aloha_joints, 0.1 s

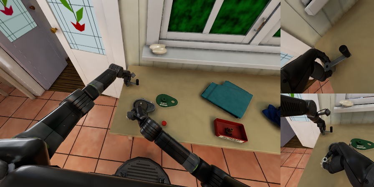R joints 14 11 -57 109 -10 -61 89, 374 104 86, 11 64 -76, 98 -18 0, 4, tips 15 32 124, 16 59 125, 7 44 68, -10 40 60, -21 40 54. L joints 56 14 -49 38 41 -44 9, 674 185 40, 0 0 -100, -98 17 0, 24, tips 14 -27 124, 23 -66 125, 6 -67 125, -10 -43 56, -22 -42 51. Torso joints 334. Base. Head 7 51. Camera 74 10 679, 61 8 -79, 12 -99 0
[0.975, 0.237, -0.858, 0.671, 0.707, -0.764, 0.154, 0.25, 0.014, -0.027, 0.124, 0.023, -0.066, 0.125, 0.006, -0.067, 0.125, -0.010, -0.043, 0.056, -0.022, -0.042, 0.051, 0.249, 0.198, -1.003, 1.901, -0.172, -1.064, 1.557, 0.04, 0.015, 0.032, 0.124, 0.016, 0.059, 0.125, 0.007, 0.044, 0.068, -0.010, 0.040, 0.060, -0.021, 0.040, 0.054, 0.334, 0.000, 0.000, 0.000, 0.121, 0.889]

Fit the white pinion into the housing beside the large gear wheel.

[0.975, 0.235, -0.858, 0.666, 0.708, -0.763, 0.152, 0.09, 0.018, -0.056, 0.113, 0.021, -0.052, 0.121, 0.005, -0.052, 0.120, -0.010, -0.043, 0.055, -0.021, -0.041, 0.052, 0.308, 0.250, -0.928, 1.962, -0.077, -1.133, 1.538, 0.00, 0.017, 0.051, 0.118, 0.018, 0.041, 0.118, 0.007, 0.044, 0.066, -0.010, 0.041, 0.057, -0.021, 0.040, 0.053, 0.334, 0.000, 0.000, 0.000, 0.119, 0.889]
